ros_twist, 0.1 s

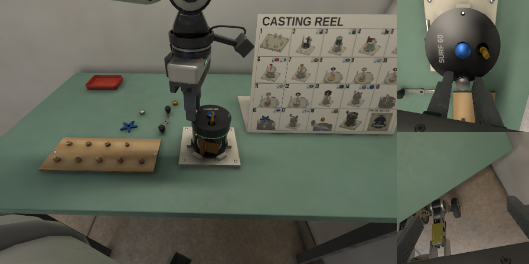R 400 -357 1075, 0 0 -100, 0 -100 0, 110. L 380 148 978, 0 0 -100, -99 -14 0, 26. Base. Head 22 45. Camera 115 30 1203, 65 26 -71, 37 -93 0

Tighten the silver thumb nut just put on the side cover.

right_twist: {linear: {x: 0.000, y: 0.000, z: 0.000}, angular: {x: 0.00, y: 0.00, z: 0.00}}
right_gripper: {position: 0.110}
left_twist: {linear: {x: 0.000, y: 0.000, z: 0.000}, angular: {x: 0.00, y: 0.00, z: -0.04}}
left_gripper: {position: 0.000}
cmd_vel: {linear: {x: 0.000, y: 0.000}, angular: {z: 0.00}}
head: {pan: 0.00, tilt: 0.00}
